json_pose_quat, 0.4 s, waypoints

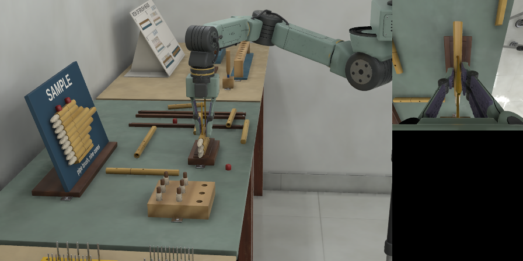R 678 148 899, 0 1 -100, -100 0 0, 15. Base. Camera 453 1819 1460, 14 -94 -32, -99 -14 -2
{"arm": {"position": [0.678, 0.148, 0.899], "rotation": [0.001, -0.708, 0.706, 0.002], "gripper": 0.015}, "base": [0.000, 0.000, 0.000]}

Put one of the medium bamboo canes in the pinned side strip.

{"arm": {"position": [0.678, 0.148, 0.898], "gripper": 0.028}}
